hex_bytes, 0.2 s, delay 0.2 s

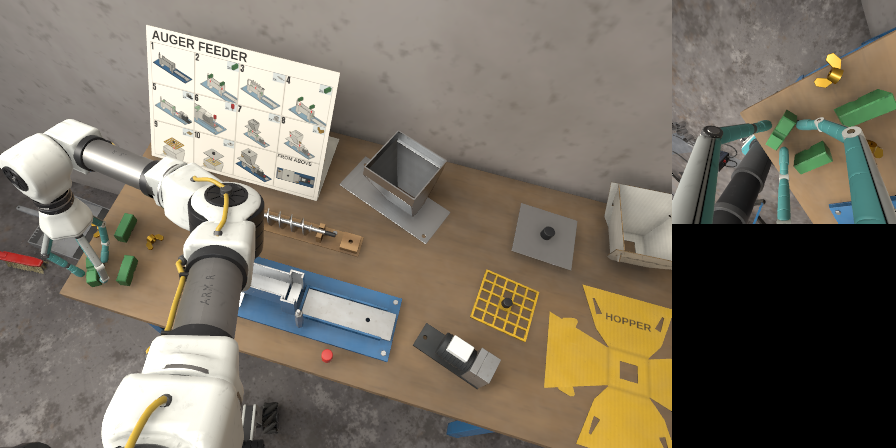R -463 909 353, -2 97 -22, 96 8 26, 44, tips 0 -28 200, 25 14 200, -25 14 200. Base. Camera 933, 4 89 46, 100 -4 0

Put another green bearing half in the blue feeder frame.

800800800800800800CD28008008007E87F58008177F4800800800800
